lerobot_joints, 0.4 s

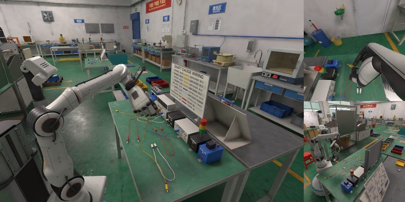R joints -50 -7 87 -82 114 108, 510 232 1140, 64 23 -74, 12 -97 -20, 0, tips 24 51 154, 26 78 157, 9 64 89, -15 61 79, -31 59 72. Torso joints 295. Base. Camera 453 -514 1554, 3 91 -42, 100 -3 0
{"j1.pos": -49.9, "j2.pos": -6.8, "j3.pos": 87.4, "j4.pos": -82.2, "j5.pos": 113.8, "j6.pos": 108.4, "grip.pos": 0, "thumb_x.pos": 24.4, "thumb_y.pos": 51.4, "thumb_z.pos": 154.4, "index_x.pos": 26.0, "index_y.pos": 78.3, "index_z.pos": 156.7, "middle_x.pos": 9.4, "middle_y.pos": 64.0, "middle_z.pos": 89.0, "ring_x.pos": -14.5, "ring_y.pos": 60.9, "ring_z.pos": 79.3, "little_x.pos": -31.2, "little_y.pos": 59.2, "little_z.pos": 72.1, "t1.pos": 295.2, "forward.pos": 0.0, "left.pos": 0.0, "turn_left.pos": 0.0}

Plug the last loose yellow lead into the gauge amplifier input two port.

{"j1.pos": -50.9, "j2.pos": -12.2, "j3.pos": 85.4, "j4.pos": -79.3, "j5.pos": 101.2, "j6.pos": 99.4, "grip.pos": 0, "thumb_x.pos": 25.5, "thumb_y.pos": 64.1, "thumb_z.pos": 148.2, "index_x.pos": 28.1, "index_y.pos": 66.3, "index_z.pos": 150.1, "middle_x.pos": 9.4, "middle_y.pos": 63.7, "middle_z.pos": 88.9, "ring_x.pos": -14.9, "ring_y.pos": 61.3, "ring_z.pos": 78.9, "little_x.pos": -30.4, "little_y.pos": 58.8, "little_z.pos": 72.4, "t1.pos": 295.2, "forward.pos": 0.0, "left.pos": 0.0, "turn_left.pos": 0.0}
